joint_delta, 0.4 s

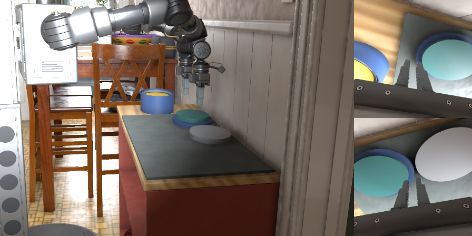R joints 106 12 -124 75 -64 23 -16, 617 -170 125, 0 0 -100, -18 -98 0, 15. L joints 99 -10 -125 38 -72 33 -49, 660 60 127, 1 0 -100, -17 -98 0, 15. Torso joints 677. Base. Camera -135 -1640 451, 39 89 -23, 92 -40 2

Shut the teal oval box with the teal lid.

R500498500496500502498500 L501506507510499492502500 B500500490
